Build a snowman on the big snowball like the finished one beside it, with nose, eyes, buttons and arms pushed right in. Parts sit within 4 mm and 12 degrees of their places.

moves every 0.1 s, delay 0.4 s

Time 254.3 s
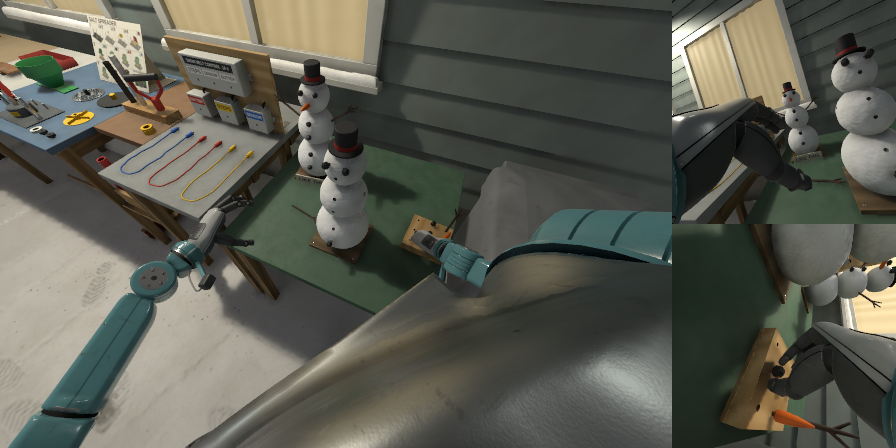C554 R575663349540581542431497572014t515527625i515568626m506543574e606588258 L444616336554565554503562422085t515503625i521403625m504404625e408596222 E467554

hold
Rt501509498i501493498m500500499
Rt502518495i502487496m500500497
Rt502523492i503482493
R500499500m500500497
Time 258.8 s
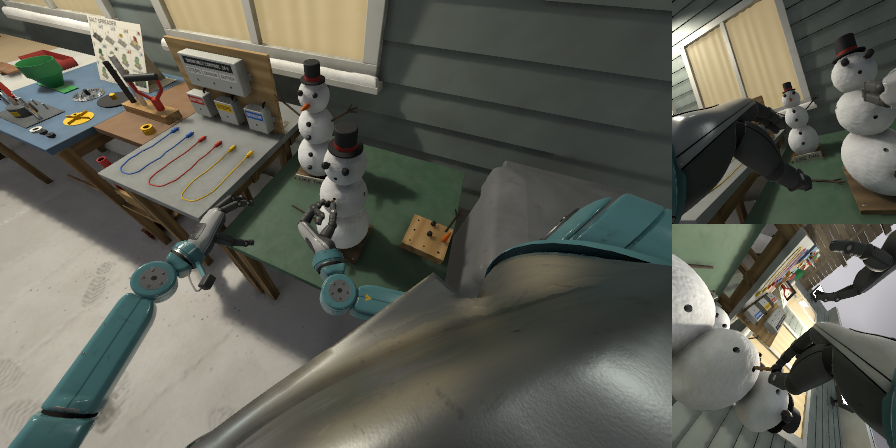C554 R494605342536488592407497536004t517534624i518560626m507545563e569610273 L444616336554565554503562422085t515503625i521403625m504404625e408596222 E467554

R504506509501500500500
R504507508503500499500
R503507507504500498500
R502504504
Rt502515495i501485494
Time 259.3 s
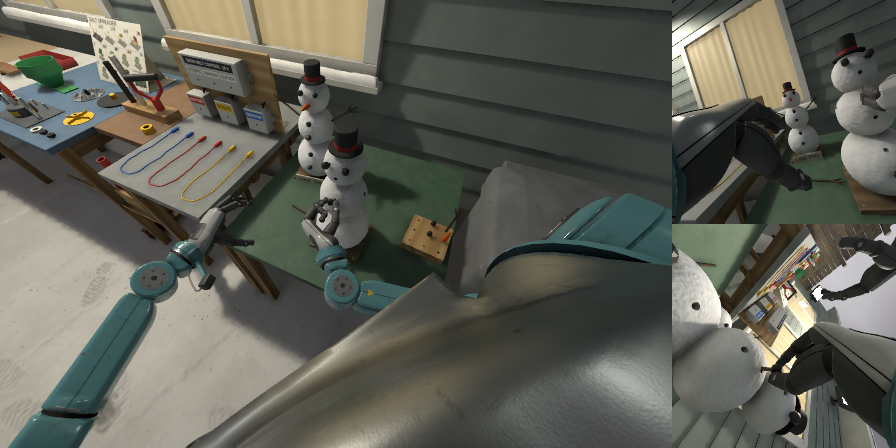C554 R496607346537487592407496536004t517534624i518560626m507545563e571609275 L444616336554565554503562422085t515503625i521403625m504404625e408596222 E467554

Rt501505499i500495499
Rt500499500i500501500
Rt500499500i500501500
Rt500498500i500501500
Rt500498500i500502500
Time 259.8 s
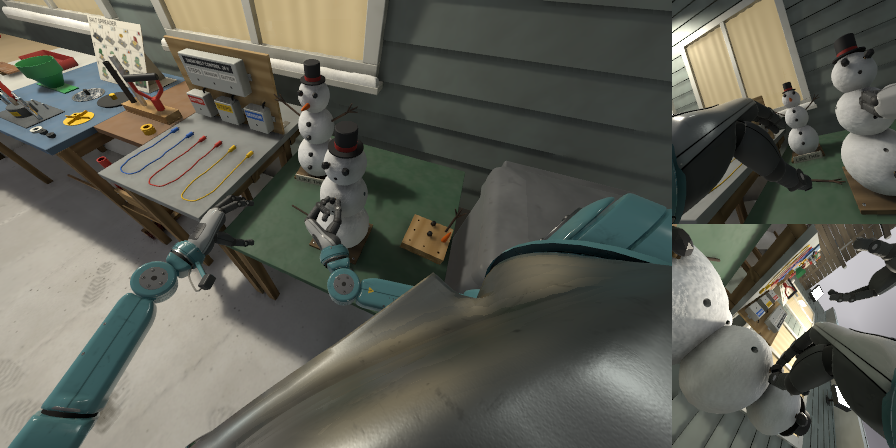C554 R497609348536483592407497536004t517534624i518560626m507545563e572609277 L444616336554565554503562422085t515503625i521403626m504404625e408596222 E467554

Rt500494500i500505500m500500502
Rt499492500i499508500m500499506
Rt499494500i498506500
Rm500500506
Rm500500506
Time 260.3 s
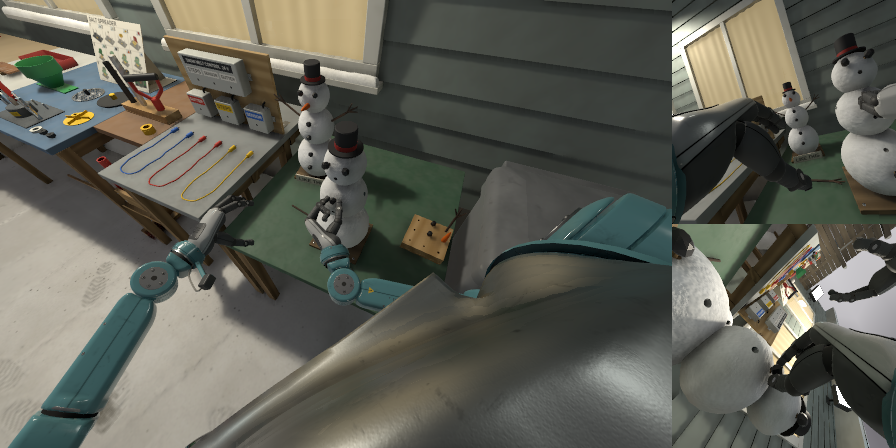C554 R497609348536483592407497536009t517531625i517563626m507545563e572609277 L444616336554565554503562422085t515503625i521403625m504404625e408596222 E467554

hold
hold
Rt499500500m500500502
hold
hold
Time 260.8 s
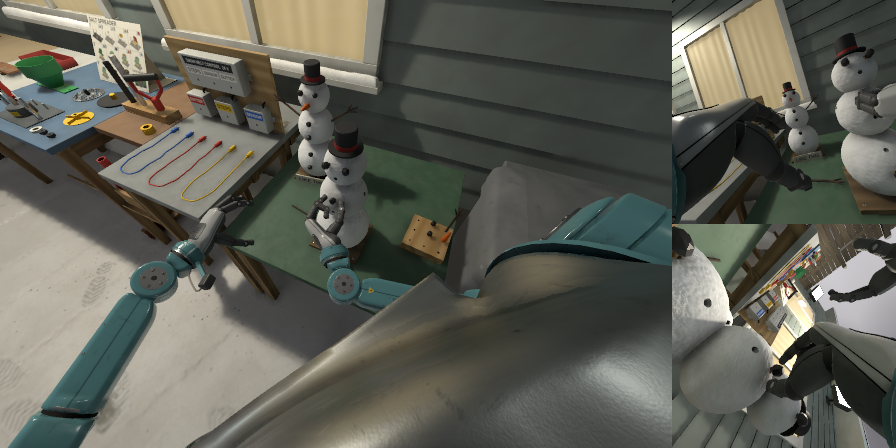C554 R497609348536483592407497536018t516524625i516570626m507544572e572609277 L444616336554565554503562422085t515503625i521403625m504404625e408596222 E467554

R495498490
R492497479
R493497473497502501500
R498499474493504503500
R507504480489507505500
R517508487486508506500
R525512493485509506500
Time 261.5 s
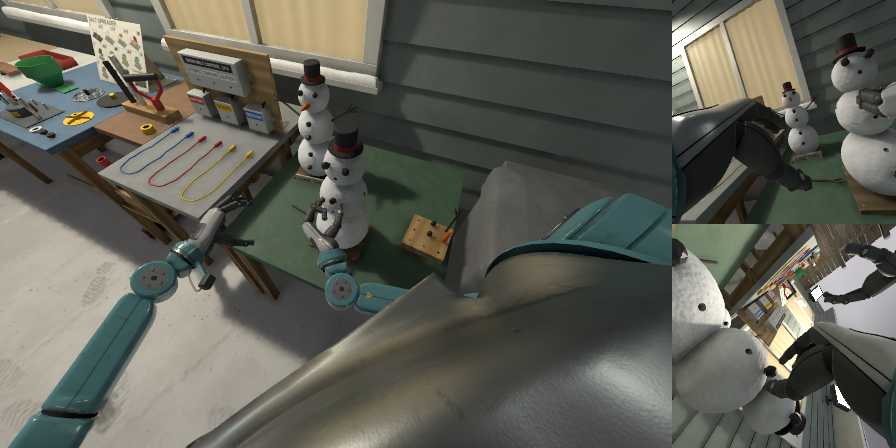C554 R495609344536483592407497536018t515524625i516570626m507544574e570609274 L444616336554565554503562422085t515503625i521403625m504404625e408596222 E467554

R530515498485509506500
R534518503485509506500
R538520507485509507500e519493496
R542521510485509508500
R544522513486509508500
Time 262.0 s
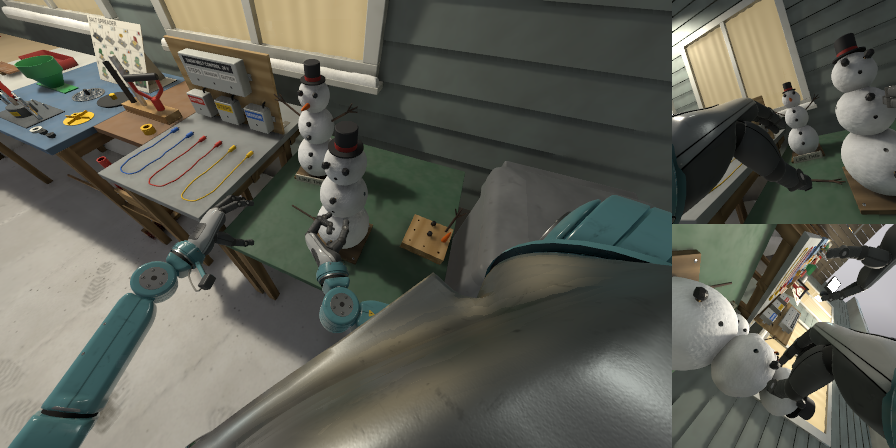C554 R502612334547505588412498548018t515524625i516570626m507544574e570610263 L444616336554565554503562422085t515503625i521403625m504404625e408596222 E467554

R545523516486510509500
R546523518487510509500
R546523519488509509500
R546523519489508510500e529484509
R547523519490508511500e529482509
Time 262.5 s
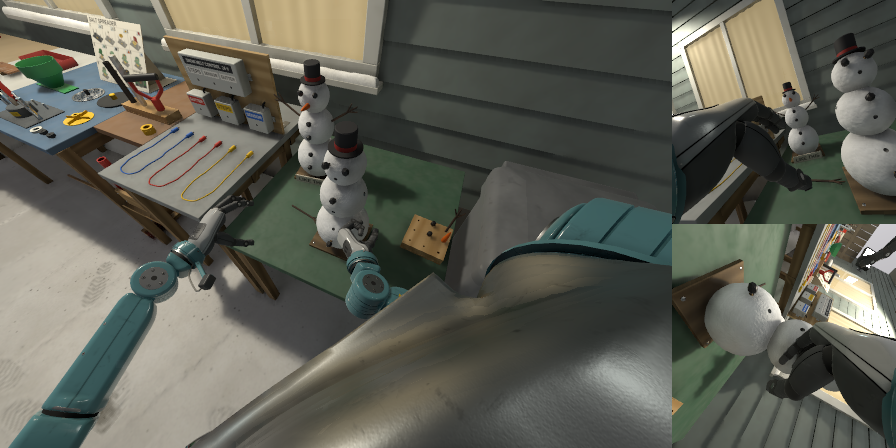C554 R523624338558535574421502561018t515524625i516570626m507544574e580606260 L444616336554565554503562422085t515503625i521403626m504404625e408597222 E467554

R547524519490508511500e526481508
R547524518491508511500e523480507
R547525517491508512500
R546525516492508513500
R542524515493508513500
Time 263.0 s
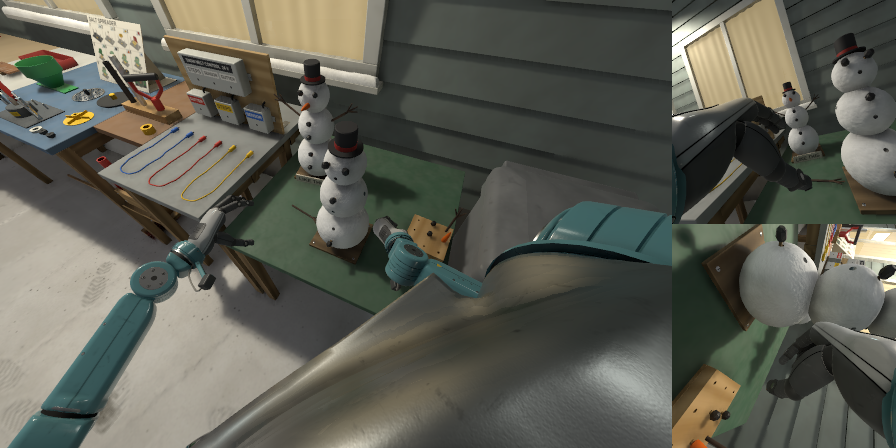C554 R548637347560559554432503573018t515524625i516570626m507544574e595598263 L444615336554565554503562422085t515503625i521403625m504404625e408596222 E467554

R533523513495506509500
R522520510498503505500
R511513506
R504506502
R501502500500500500500
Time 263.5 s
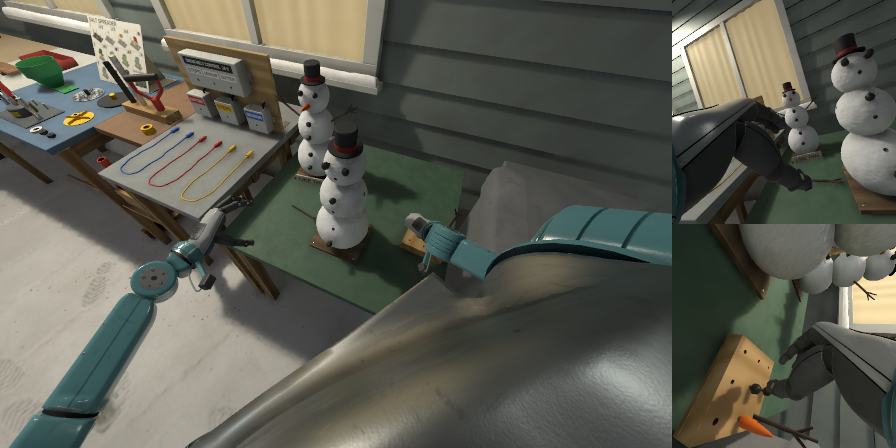C554 R572652355551579535443501582018t515524625i516570626m507544574e605589267 L444616336554565554503562422085t515503625i521403625m504404625e408597222 E467554

hold
hold
hold
hold
R502504501
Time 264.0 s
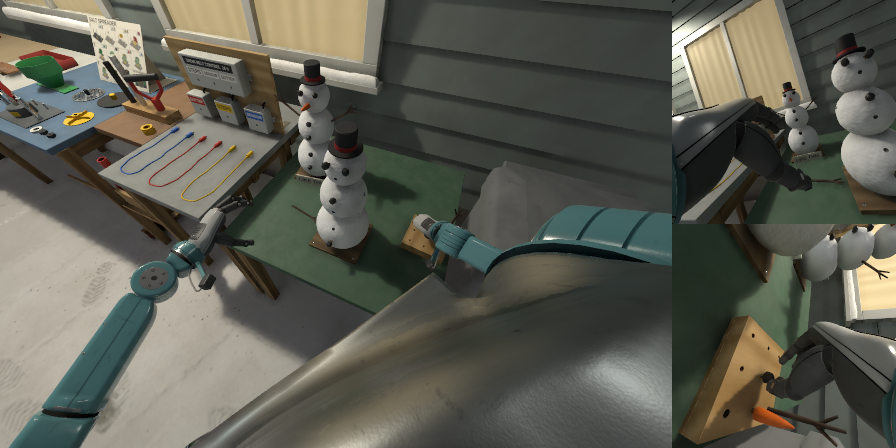C554 R578658358548582532445500583018t515524625i515570626m507544574e605589268 L444616336554565554503562422085t515503625i521403625m504404625e408597222 E467554

R505508502501500501500t500501500i499499500
R506509502
R505508502i500498500
R504507502t500501500
R503506502
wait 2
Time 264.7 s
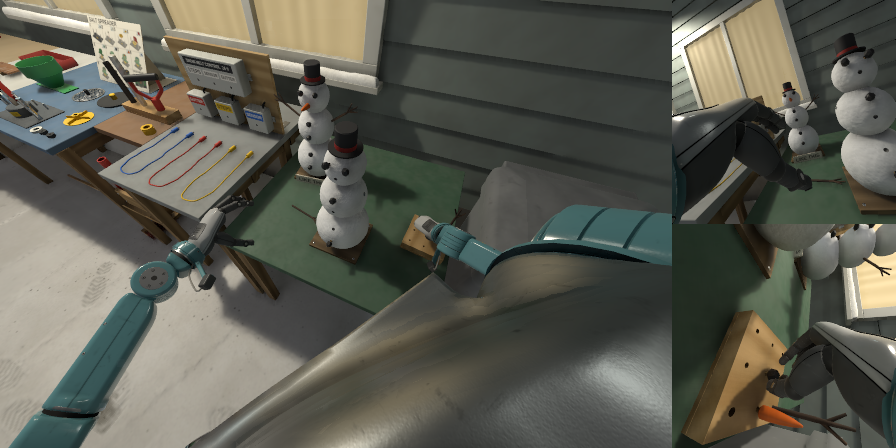C554 R580661359547582533445499583017t515524625i515570626m507544574e605589268 L443616336554565554503562422085t515503625i521403625m504404625e408597222 E467554

R500500500
Rt500506500i500493500
hold
Rt500506500i500492500
Rt500505500i501492500
Rt500505500
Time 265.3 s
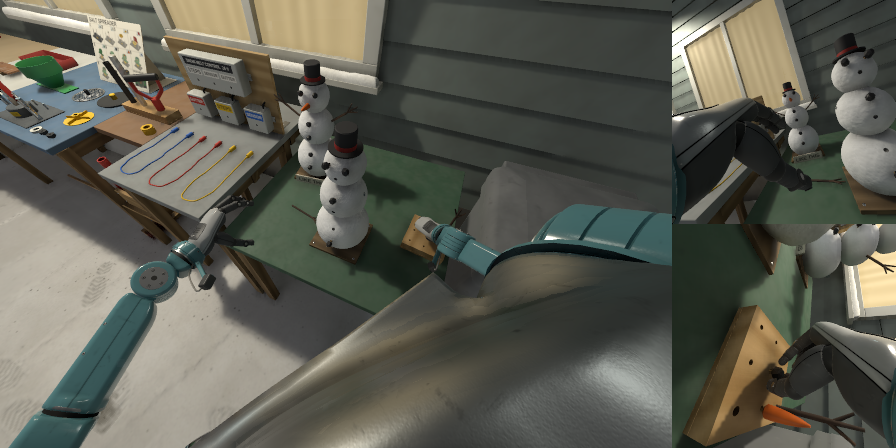C554 R581663359547582533445499583016t515525625i515568626m507544574e604590268 L443616336554565554503562422085t515503625i521403625m504404625e408597222 E467554

Rt500507498i501491497m499500499
Rt501515495i502485494m500500497
Rt502521492i504479491
R500495500i503481491m500500497
R500485500t502522492i503479491m500500497
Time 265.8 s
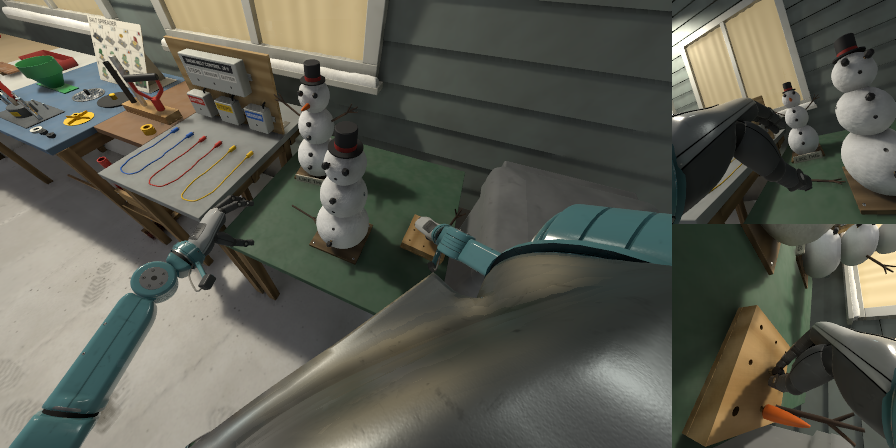C554 R581663360547582533445499583006t515531625i516560627m507544574e604590268 L444616336554565554503562422085t515503625i521403625m504404625e408597222 E467554

R499477500m500500497
R497474499501499499500t503521493i504479492m500500497
R489473497502497496500
R479473493503495492500m500500497
R467475490505493490500e496505498
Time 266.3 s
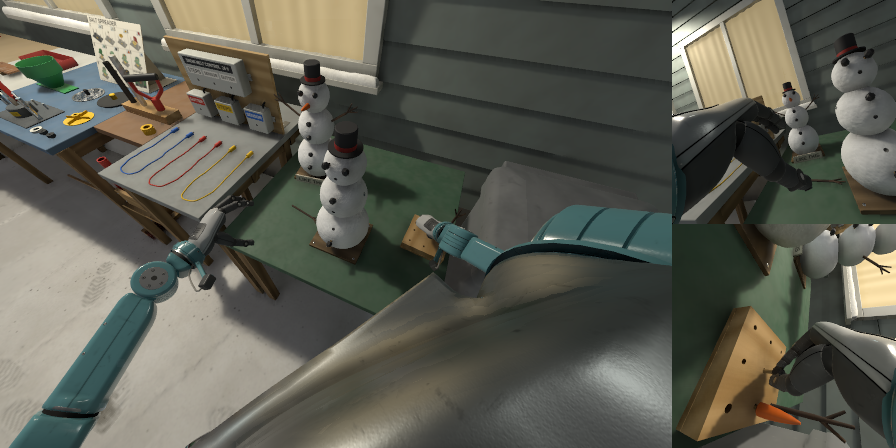C554 R581659359547582533445499583004t515532624i516559625m506544570e605589268 L444616336554565554503562422085t515503625i521403625m504404625e408597222 E467554

R458478486507492489500m500500497e489513497
R453482484508492489500e483519495
R452485483508493490500m500500497
R451488482508493491500
R451490482508493491500
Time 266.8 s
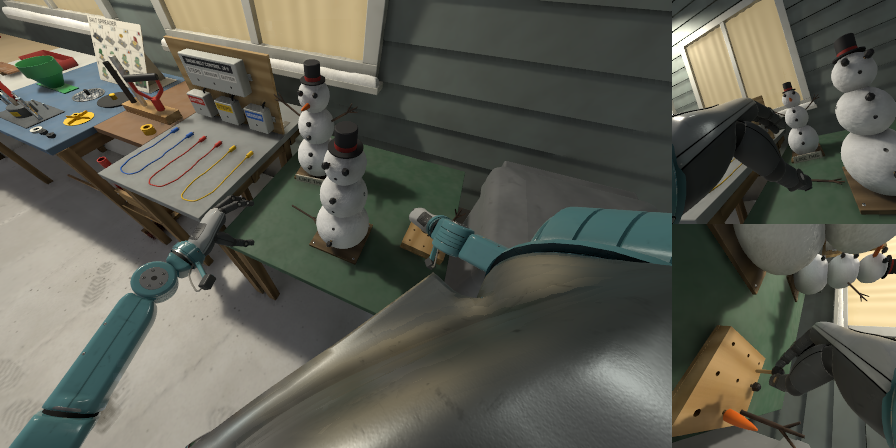C554 R570645356553574542438501578004t515532625i517558626m507544566e608586267 L444616336554565554503562422085t515503625i521403626m504404625e408597222 E467554

R451491482509493491500
R451491481509493492500
R451492481509492492500t504522493m500501500
R451492482510492492500e470515496
R450493483511492492500e469514498
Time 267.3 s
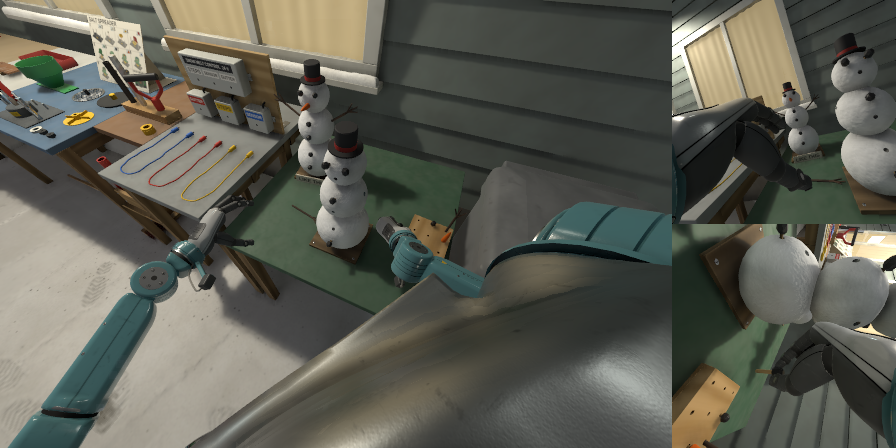C554 R545636348558556559428502570004t515532625i517558626m507544563e595597264 L444616336554565554503562422085t515503625i521403625m504404625e408596222 E467554

R451494484512492492500e468512498
R451496485512492492500e470510500
R452497488513491493500
R456500493513490493500e476507513
R462505498513490493500e481505518
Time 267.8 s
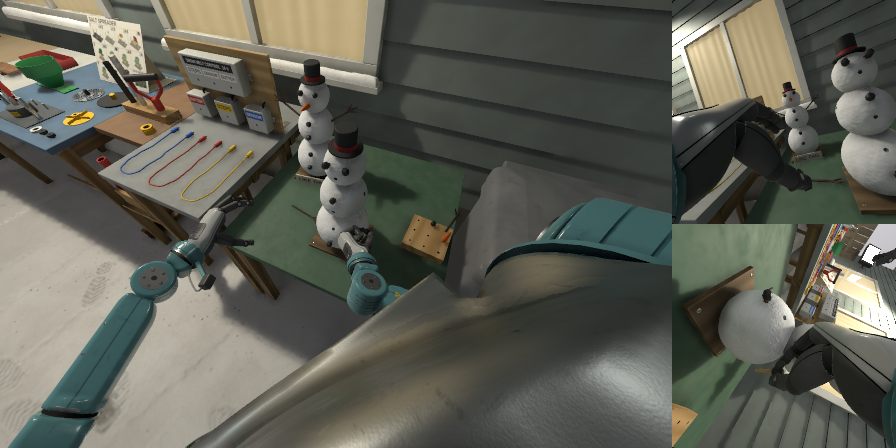C554 R521632339556537574420501560004t515532625i517559626m507545563e578607260 L444616336554565554503562422085t515503625i521403625m504404625e408596222 E467554

R473509505510492494500e486503518
R488512511506495496500t505521492
R498511512503497499500
R501506507501499500500
R501502503
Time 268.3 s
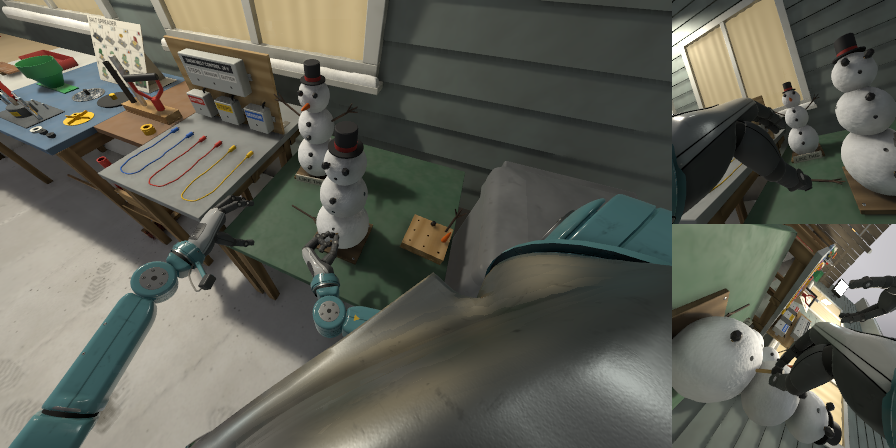C554 R494631335545508589411500545004t515532625i517559626m507545563e564611264 L444616336554565554503562422085t515503625i521403625m504404625e408597222 E467554

hold
hold
hold
hold
hold
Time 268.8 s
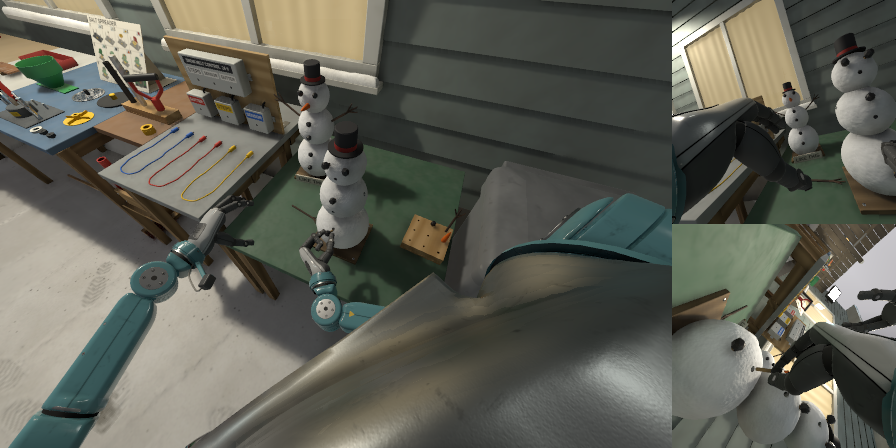C554 R493634339543503590410500543005t517533625i517559626m507545563e562612269 L443616336554565554503562422085t515503625i521403625m504404625e408597222 E467554

R501502501503499500500
R502503502505498499500
R502503503504498499500
R502503505
R502504505
R503505506
R504506507
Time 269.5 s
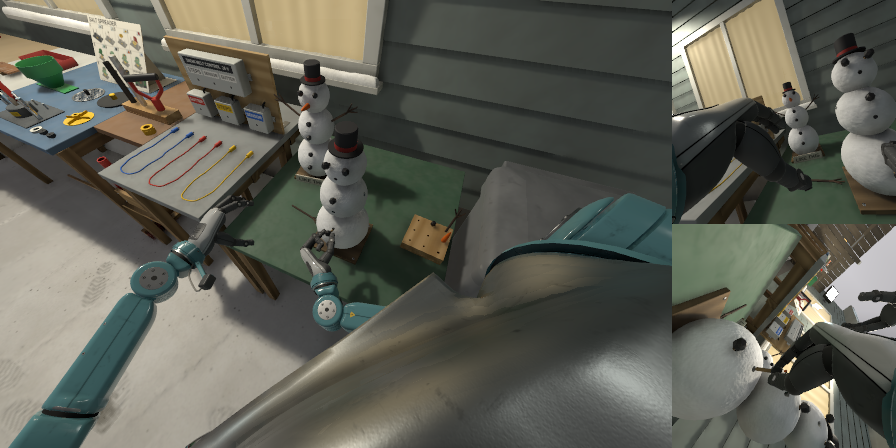C554 R493635339541500591409499541004t517533625i517559626m507545563e563611270 L444616336554565554503562422085t515503625i521403625m504404625e408597222 E467554

R504507509
R503508508502500499500
R503507506504500498500
R502504503
Rt501516495i501484494
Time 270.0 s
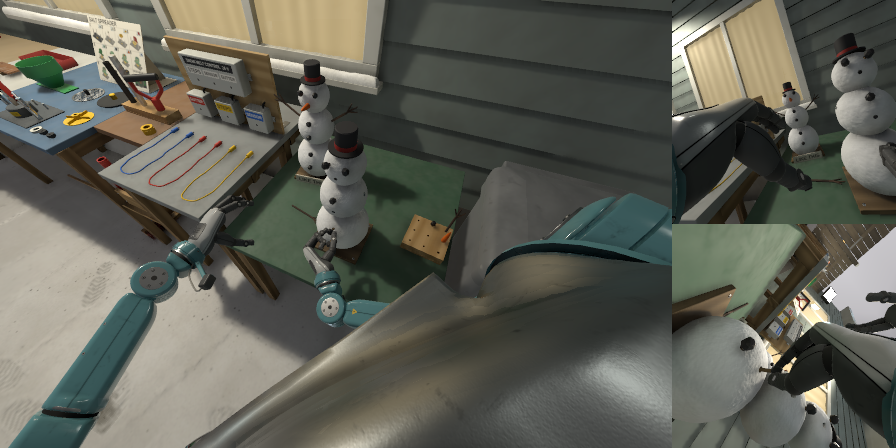C554 R494636342540498591409499540004t517533625i517559626m507545563e563611272 L444616336554565554503562422085t515503625i521403625m504404625e408597222 E467554

Rt500506499i500494499
Rt500499500i500501500
Rt500499500i501501500
Rt501498499i501501499
Rt500498500i500502500
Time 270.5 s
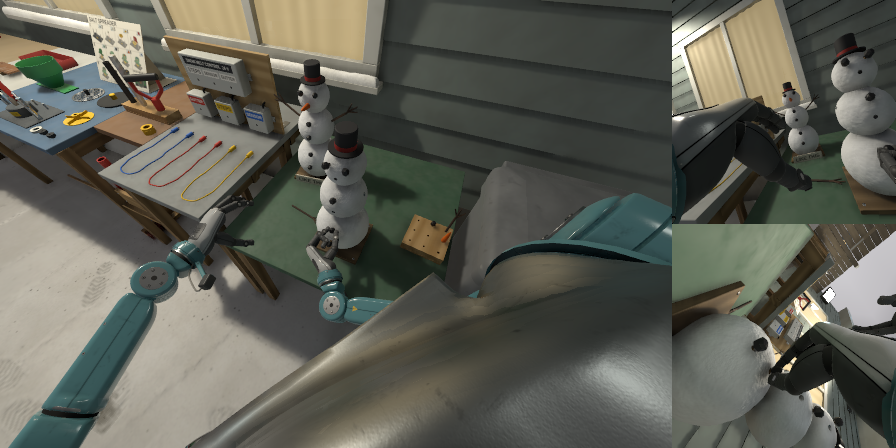C554 R496639345540494591409499540005t517532625i517559626m507545563e562611274 L444616336554565554503562422085t515503625i521403625m504404625e408597222 E467554

Rt500495500i500506500m500500502
Rt499492500i499510500m500499505
Rt499495499i499507499m500500506
Rt499498499m500500506
Rt499500500m500500506
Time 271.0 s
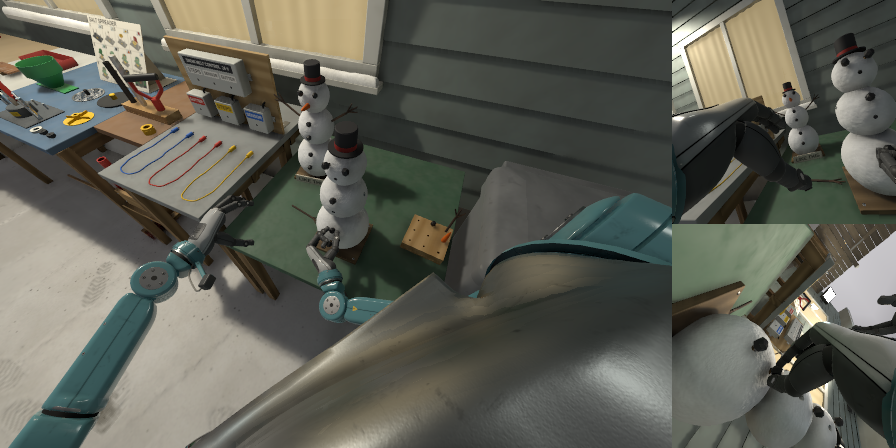C554 R496639345540495591409499540009t517529625i517561626m507545563e562611274 L444616336554565554503562422085t515503625i521403626m504404625e408597222 E467554

Ri499500500
Rm500499503
Rt499500500
hold
hold
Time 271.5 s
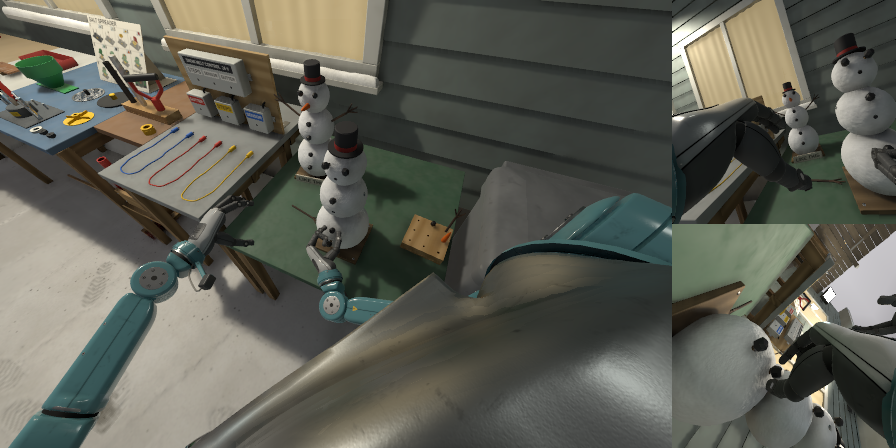C554 R496639345540495591409499540019t516524624i516570625m507544571e562611274 L444616336554565554503562422085t515503625i521403625m504404625e408597222 E467554

R496498491
R492494481
R493491475498502501500
R499491475495505503500
R512492482492508504500
R526493491489509505500
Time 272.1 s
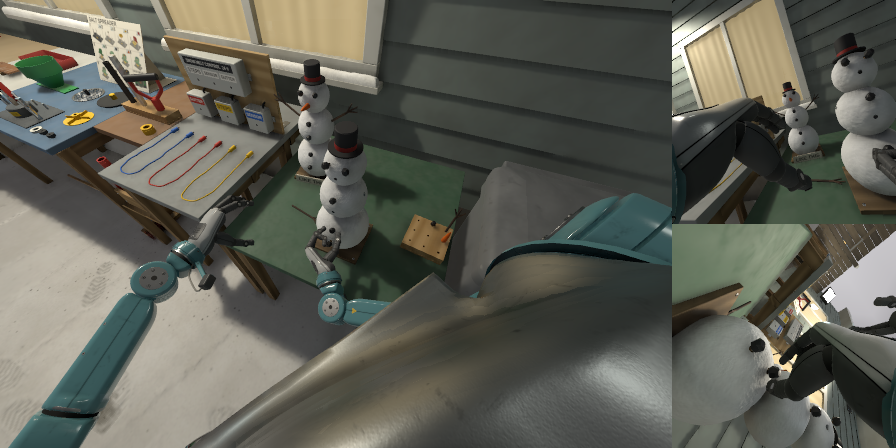C554 R495639342540495591409499540018t515524624i515570625m507543574e562611273 L443616336554565554503562422085t515503625i521403625m504404625e408597222 E467554

R537495500488510506500
R544497506488511506500
R547500511488511506500
R549502515489510506500
R549504518490509506500
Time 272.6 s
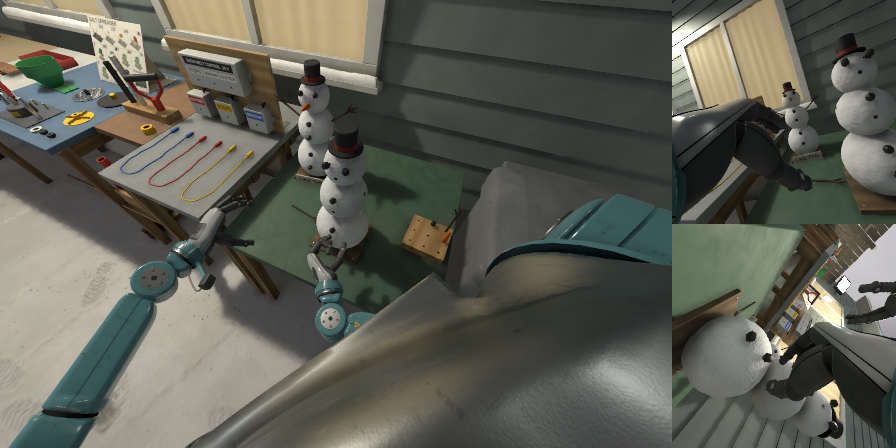C554 R499635333549507587413499549018t515523624i515570625m507543574e564611264 L444616336554565554503562422085t515503625i521403625m504404625e408597222 E467554

R548506519491509506500e528489507
R546508521492508507500
R546510523492508507500
R545511524492508507500
R545513524492507507500
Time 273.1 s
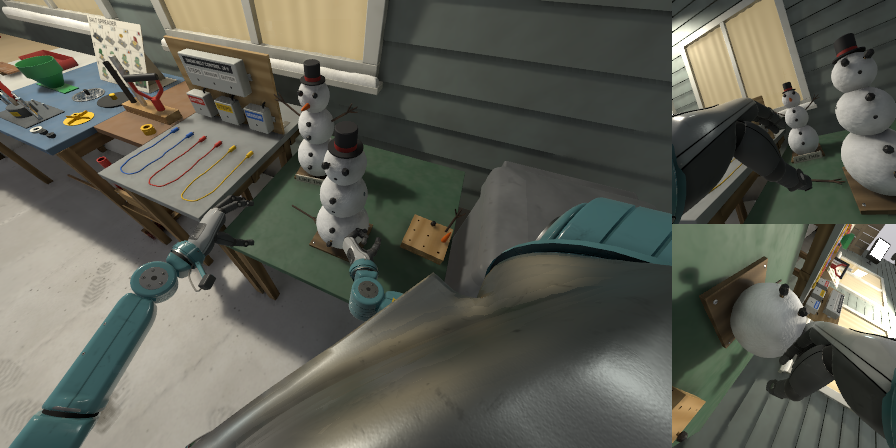C554 R527637340562533571424502565018t515523624i515570625m507543574e579607261 L444616336554565554503562422085t515503625i521403625m504404625e408597222 E467554

R545514524493506508500
R545514524493506508500e522483514
R545515524493507509500e520483514
R544516524494507510500e518484513
R543517522495506510500e515485511
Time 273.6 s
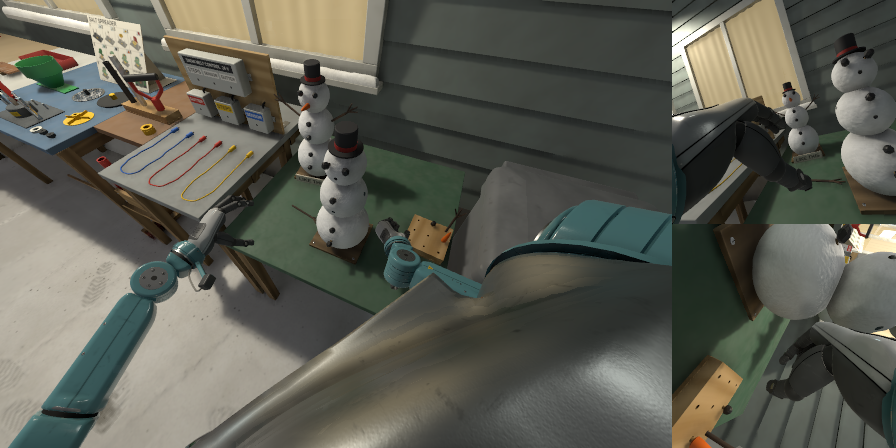C554 R552643352566551556434504575018t515523624i515570625m507543574e592600266 L444616336554565554503562422085t515503625i521403626m504404625e408597222 E467554

R540517520496505510500e511488510
R532517516497504507500e506493508
R522516512499502504500e501499506
R511510507500501501500
R504504503
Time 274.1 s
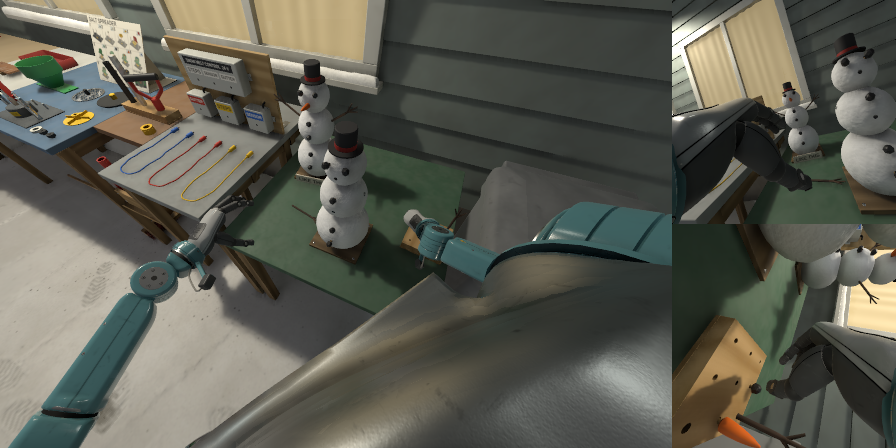C554 R575653364561567542442502582018t515523624i515570625m507543574e602591273 L443616336554565554503562422085t515503625i521403626m504404625e408597222 E467554

hold
R500501500
hold
hold
hold
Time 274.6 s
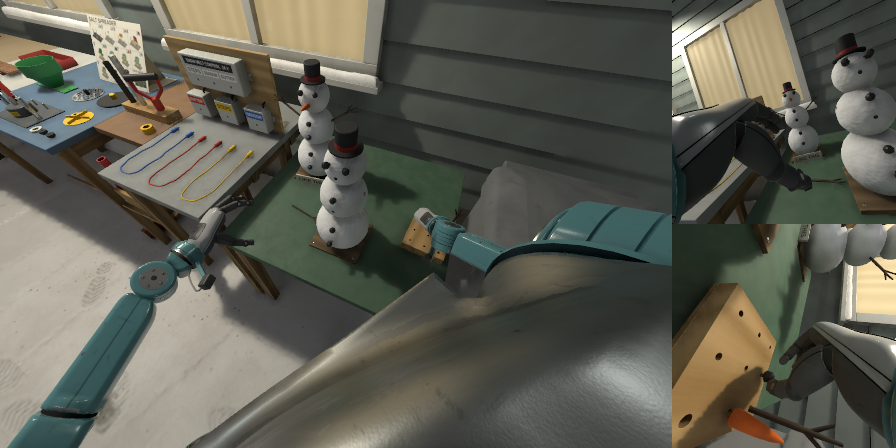C554 R583658368559571539445500583018t515523624i515570625m507543574e604590275 L444615336554565554503562422085t515503625i521403625m504404625e408596222 E467554

R503503501
R507507503501500500500t500501500i500499500
R507508504
R506507503501500501500
R505505503t500505499i500495499
R504505503t500501500i500499500
